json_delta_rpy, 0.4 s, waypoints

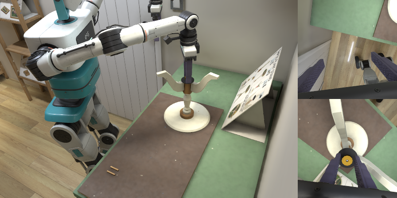R 601 -66 1050, 2 1 -100, -17 98 0, 37. L 432 297 1098, 0 0 -100, 0 -100 0, 128. Base. Camera 598 -972 1652, -15 77 -62, 99 14 -8

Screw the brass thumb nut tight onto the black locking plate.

{"right": {"position": {"x": 0.0, "y": 0.4, "z": 0.1}, "rotation": {"roll": -0.4, "pitch": 0.3, "yaw": 50.1}}, "left": {"position": {"x": 0.2, "y": 0.0, "z": 0.0}}, "base": {"forward": 0.0, "left": 0.1, "turn_left": 0.0}}
